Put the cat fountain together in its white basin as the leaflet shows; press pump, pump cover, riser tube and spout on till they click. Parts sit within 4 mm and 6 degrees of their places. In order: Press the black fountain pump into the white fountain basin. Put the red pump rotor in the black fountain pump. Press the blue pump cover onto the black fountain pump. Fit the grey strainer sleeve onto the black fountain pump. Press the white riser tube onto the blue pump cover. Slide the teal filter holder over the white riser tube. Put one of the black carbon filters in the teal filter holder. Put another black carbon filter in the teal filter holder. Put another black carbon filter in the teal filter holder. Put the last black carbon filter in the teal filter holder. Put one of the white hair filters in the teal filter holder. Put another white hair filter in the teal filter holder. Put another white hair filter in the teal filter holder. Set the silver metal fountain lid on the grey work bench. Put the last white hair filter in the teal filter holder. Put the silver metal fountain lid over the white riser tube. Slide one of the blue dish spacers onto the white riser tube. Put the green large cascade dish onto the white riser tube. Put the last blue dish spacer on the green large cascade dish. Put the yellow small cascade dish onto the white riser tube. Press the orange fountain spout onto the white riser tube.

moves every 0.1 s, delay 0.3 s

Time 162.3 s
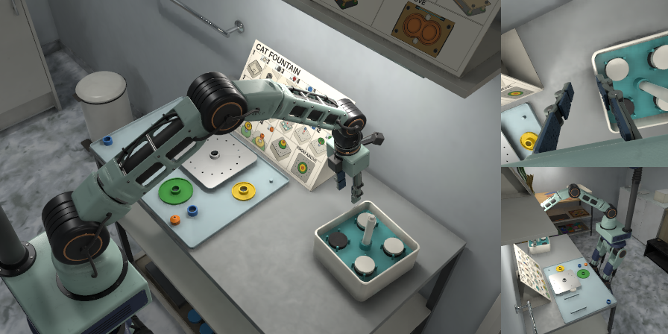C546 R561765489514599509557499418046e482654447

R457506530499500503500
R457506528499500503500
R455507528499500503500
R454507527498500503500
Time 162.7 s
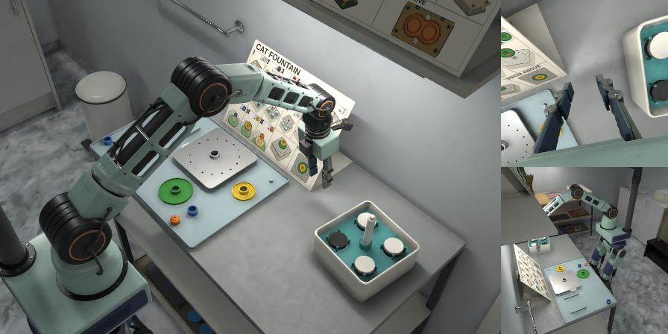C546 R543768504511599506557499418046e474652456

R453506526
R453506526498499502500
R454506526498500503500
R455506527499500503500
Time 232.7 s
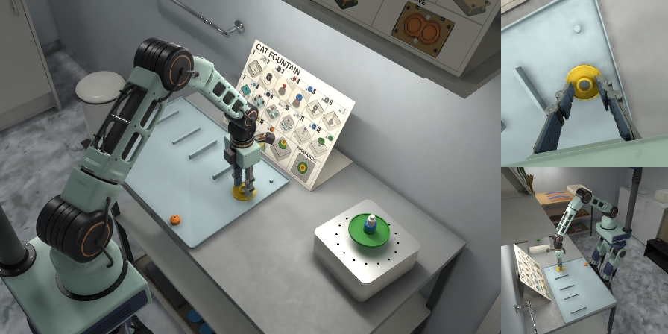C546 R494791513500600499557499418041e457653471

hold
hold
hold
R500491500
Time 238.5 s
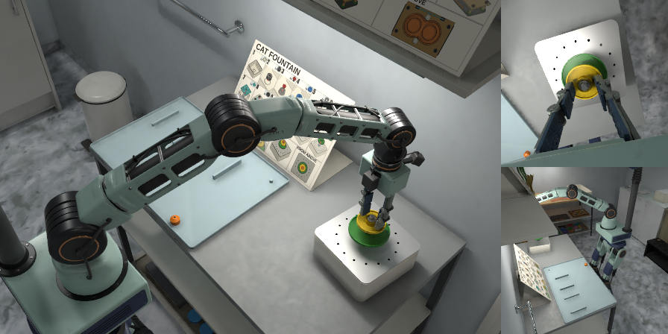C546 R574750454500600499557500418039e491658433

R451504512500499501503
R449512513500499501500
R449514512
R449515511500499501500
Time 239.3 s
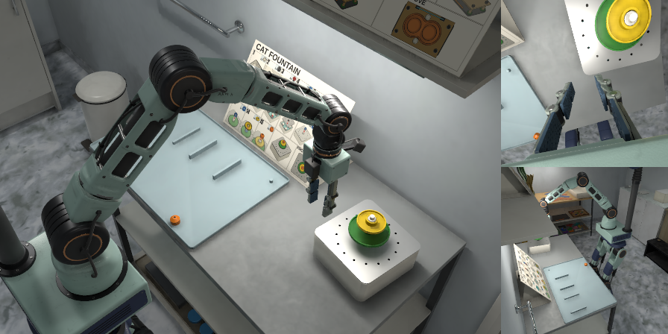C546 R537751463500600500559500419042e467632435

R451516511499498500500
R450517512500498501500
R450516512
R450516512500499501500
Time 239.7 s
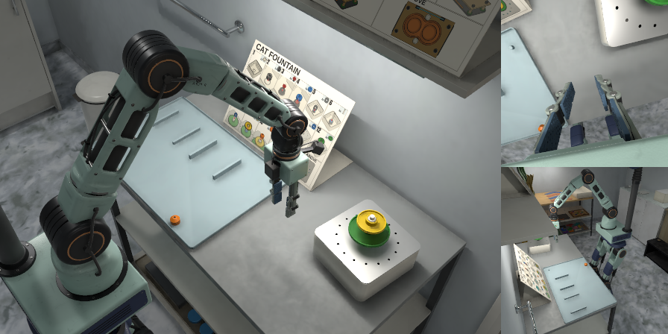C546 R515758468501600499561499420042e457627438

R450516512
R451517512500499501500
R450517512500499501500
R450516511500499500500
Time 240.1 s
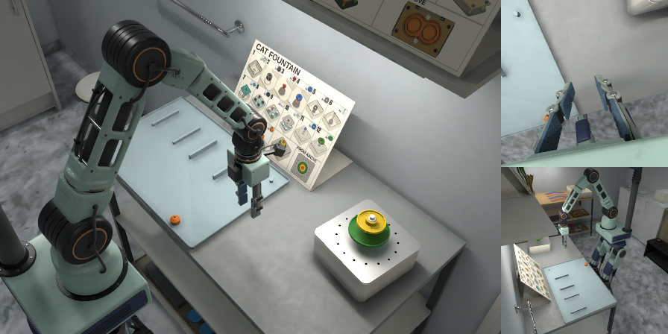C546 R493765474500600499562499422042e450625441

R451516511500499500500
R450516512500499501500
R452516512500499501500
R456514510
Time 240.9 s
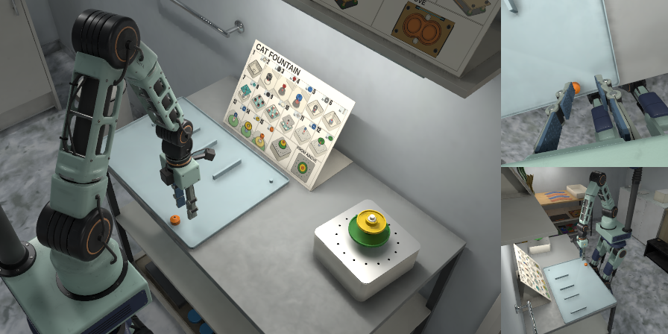C546 R451779484501600499564499423042e434628456

hold
R500500500
hold
R500501500500499500500
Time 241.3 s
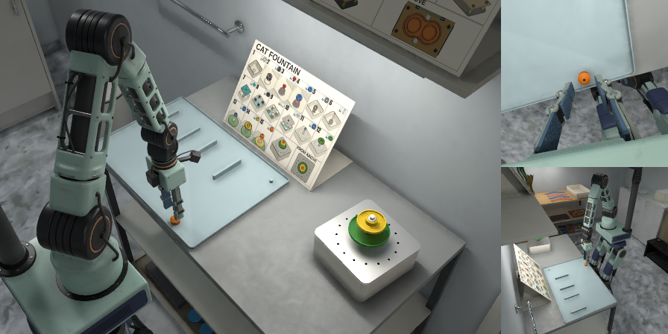C546 R446782485500600499564499423042e433629458

R500507500
R500514500
R500519500
R500520500
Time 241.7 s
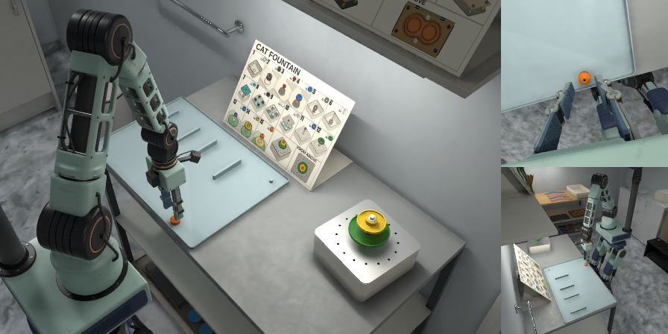C546 R446783485500600499565499424042e433630459

R500515500
R501509500
R501504501
R500502500
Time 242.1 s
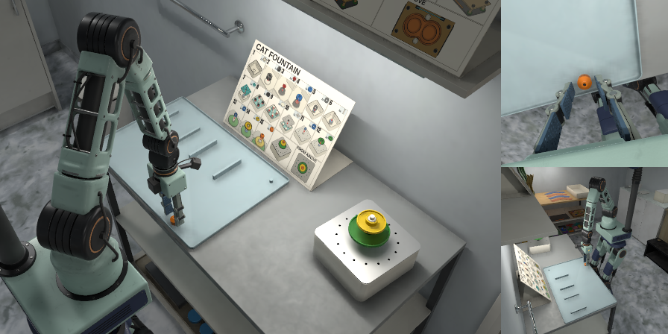C546 R446791485500600499565499424042e436636466

hold
R500500500500500500474
hold
hold
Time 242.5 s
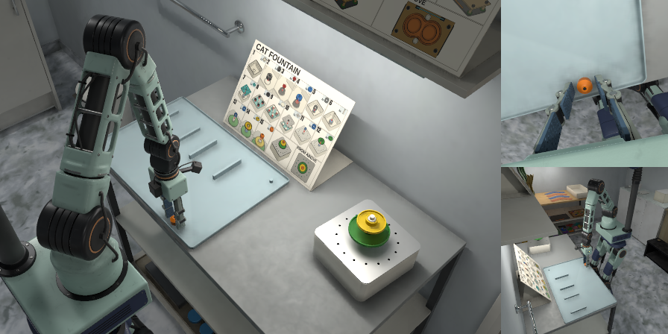C546 R446793485500600499565499424042e437637466

hold
hold
hold
hold
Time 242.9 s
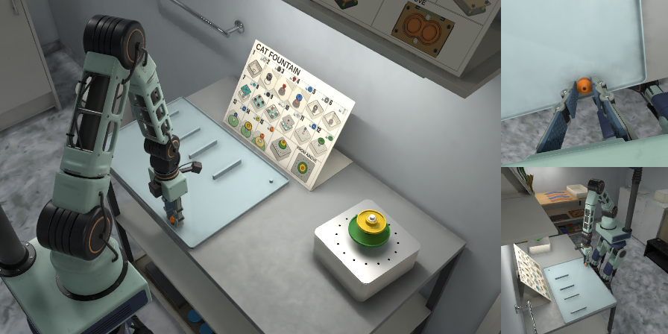C546 R446793485500600499565499424026e437637466

hold
R500489499
R502478499
R512469497
R525466494500501500500
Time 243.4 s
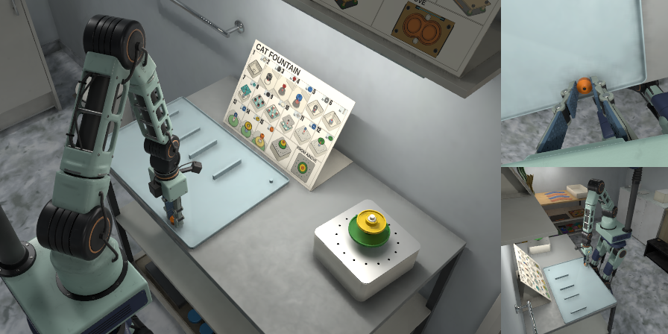C546 R446792485500600499565499424026e436635465

R537469491
R546474489
R550479488499501500500
R550483489e514497485
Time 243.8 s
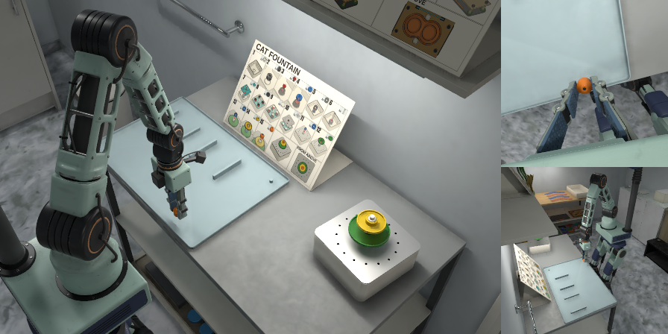C546 R453778483500600500564500423026e437626452

R551484488500501500500e514499488
R551485488e515500489
R551486488500501499500e517502490
R551486488499502499500
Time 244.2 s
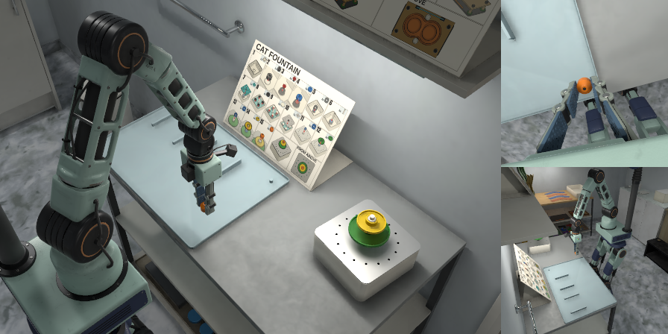C546 R475769478499600499563500423026e445624444

R551485488
R551485488500501499500
R552485488500501499500
R551486488
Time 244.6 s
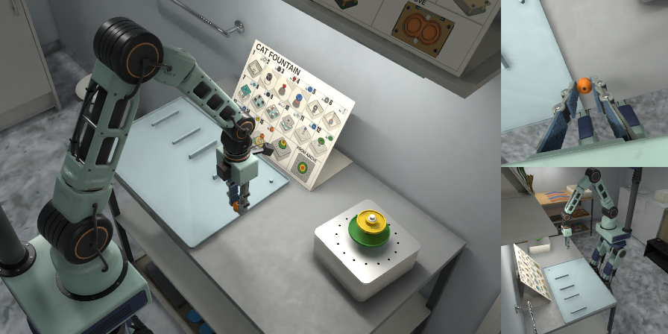C546 R497763473499600499562500421026e452626440

R551486489500501500500
R551486488500502500500
R552485488500502499500
R551486488
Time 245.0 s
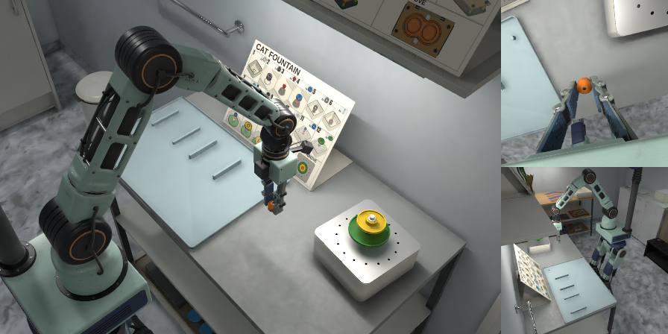C546 R520756467499600499561500421026e462630438

R551486488500501499500
R551486488
R551487488
R550488489501501499500
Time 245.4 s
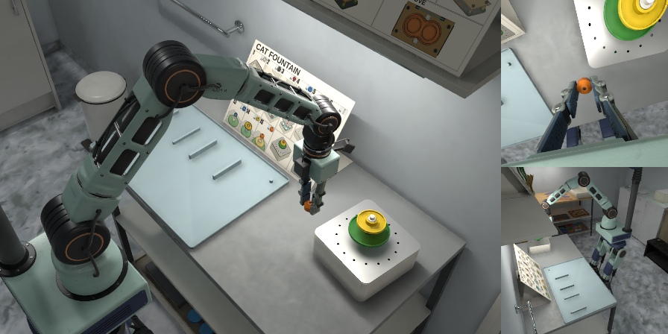C546 R542750462499600499559500419026e473637436

R546491490
R541496491
R527503494
R513508497
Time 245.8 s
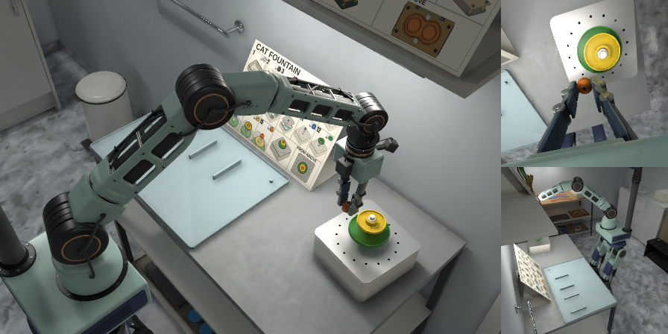C546 R564744456499600499558500418026e485650434

R504506500
hold
hold
hold
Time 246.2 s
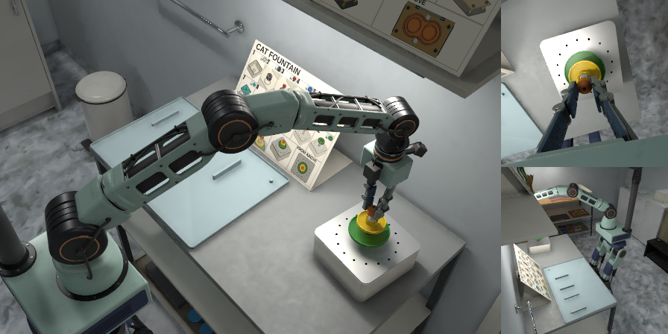C546 R574746454499600499558500418026e491658433

R500501500
R500502500
R500504500
R500505500
R500506500
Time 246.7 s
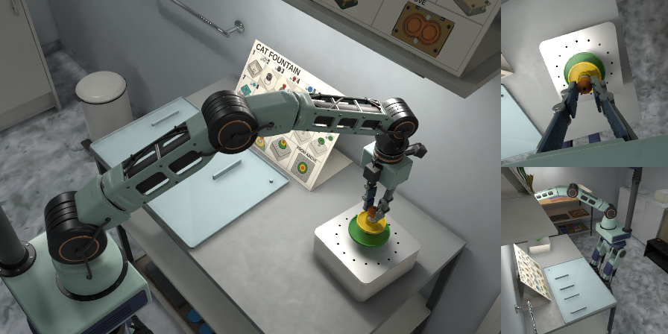C546 R574746454500600499558500418026e491658433

R500505500
R500505500
R500506500
R500506500
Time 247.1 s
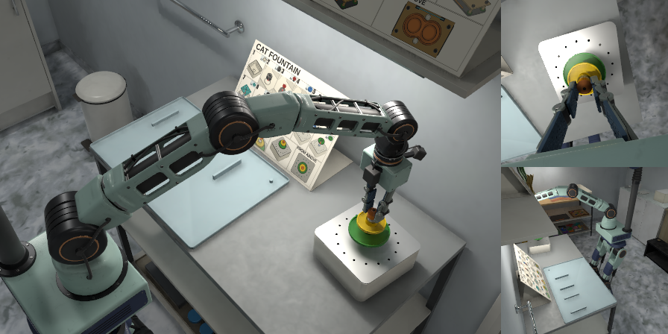C546 R574748454500600499558500418026e491658433

R499506500
R499507500
R499509500
R499512500
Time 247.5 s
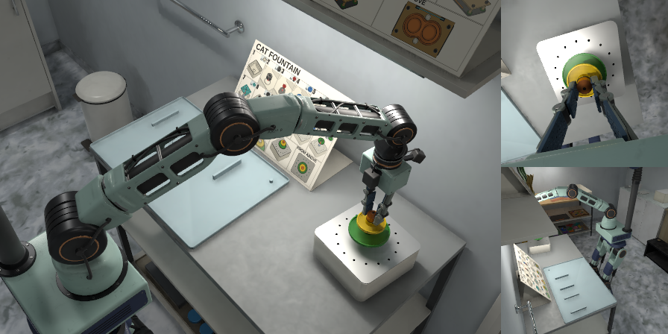C546 R574750454500600500558500418026e491659433

R499514500
R501500500
hold
hold
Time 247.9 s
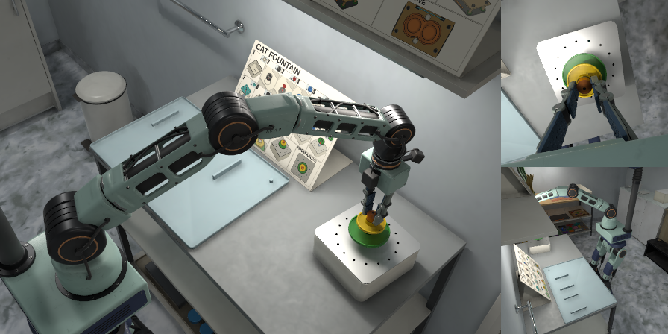C546 R574750454501600500558500418026e491659433

hold
hold
hold
R500499500
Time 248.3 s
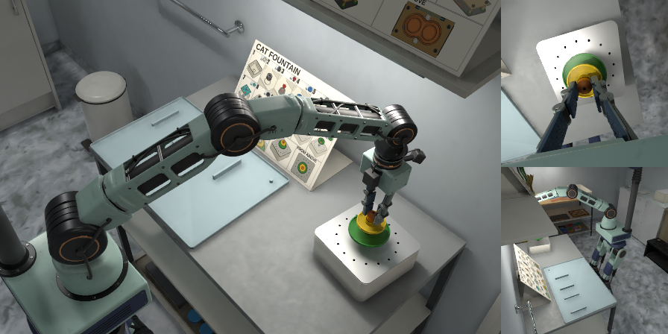C546 R574750454499600500558500418026e492659433

R500498500
hold
hold
R500498500499500500511
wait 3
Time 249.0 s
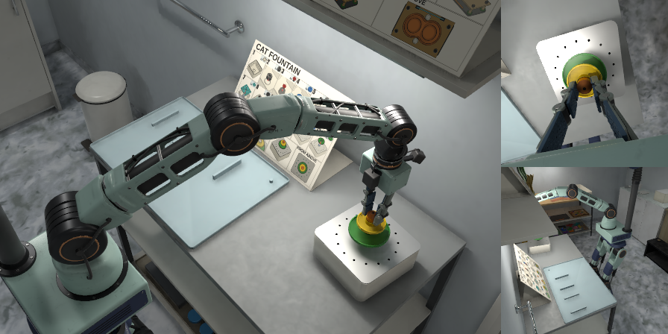C546 R574750454499600499558500418026e491659433

R500497500
R500489500
R498479498
R494471494
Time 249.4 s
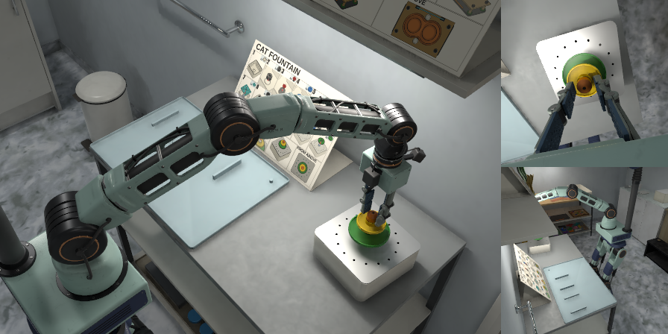C546 R574750454499600499558499418037e491659433

R489465490500500500540
R485463487500500500540
R485466487500500500540
R487471488500500500534
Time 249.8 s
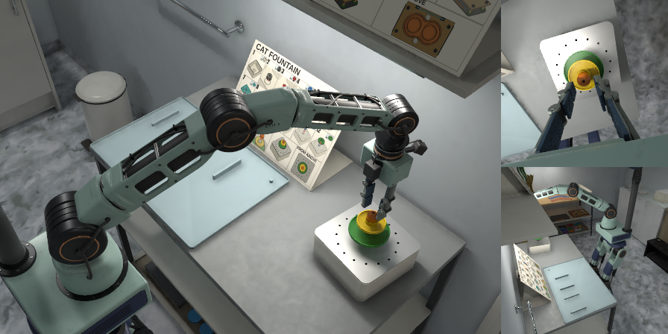C546 R573739452500600499558499418037e488652432

R490478491
R493485494
R496492496
hold
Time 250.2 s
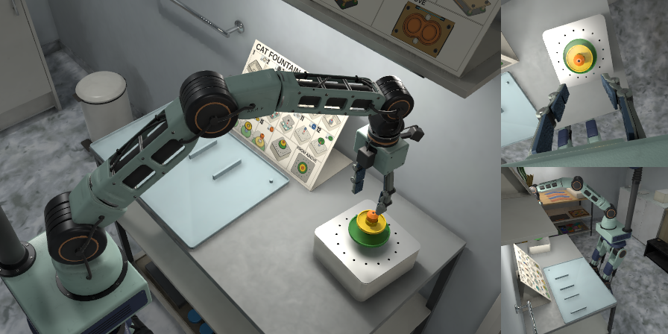C546 R567725447501600499558499418079e480642428

hold
R500500501
hold
R500500500
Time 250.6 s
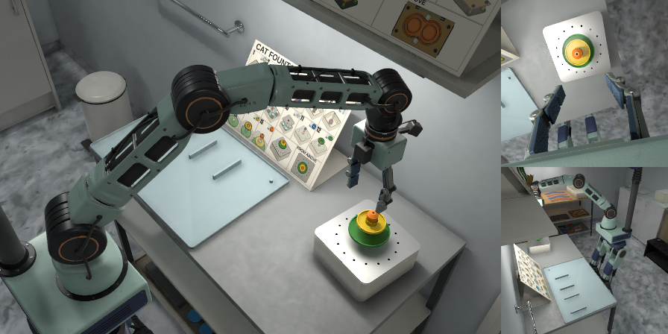C546 R565722446500600499558499418080e479640428

hold
hold
hold
hold
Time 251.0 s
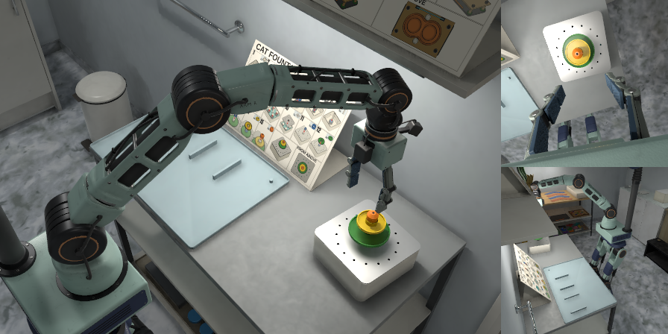C546 R565722446500600499558499418080e480640428

hold
hold
hold
hold
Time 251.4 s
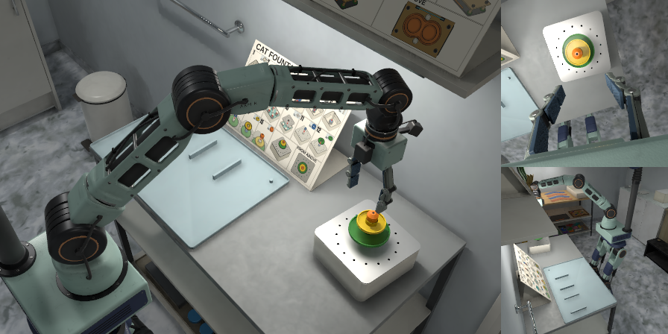C546 R565722446500600499558499418080e480640428

done
